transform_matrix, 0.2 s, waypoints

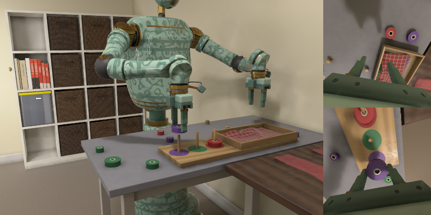R 506 -307 899, 0 -1 -100, 97 -26 1, 57. L 517 187 919, -1 0 -100, 97 -24 0, 62. Base. Camera 1181 -948 1155, -75 63 -20, 64 77 -2
right matrix: 0.259 0.966 0.004 0.506 0.966 -0.259 -0.008 -0.307 -0.007 0.006 -1.000 0.899; gripper: 0.057
left matrix: 0.241 0.970 -0.006 0.517 0.970 -0.241 -0.005 0.187 -0.006 -0.004 -1.000 0.919; gripper: 0.062
base: 0.000 0.000 0.000

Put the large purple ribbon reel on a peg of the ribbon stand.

right matrix: 0.259 0.966 0.004 0.505 0.966 -0.259 -0.008 -0.307 -0.007 0.006 -1.000 0.895; gripper: 0.052
left matrix: 0.241 0.970 -0.007 0.517 0.970 -0.241 -0.005 0.187 -0.007 -0.005 -1.000 0.919
